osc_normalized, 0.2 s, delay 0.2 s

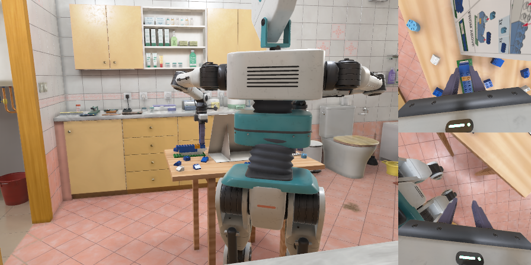R 259 -101 145, 0 0 -100, 83 -56 0, 46. L 556 437 91, 0 0 -100, -88 -47 0, 30. Base. Camera -1065 -57 475, 94 29 -19, 30 -95 -1

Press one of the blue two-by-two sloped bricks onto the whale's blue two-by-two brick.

[0.000, 0.000, 0.000, 0.000, 0.000, 0.000, 0.28, -0.008, 0.002, -0.030, 0.000, 0.000, 0.000, 1.00, 0.000, 0.000, 0.000]
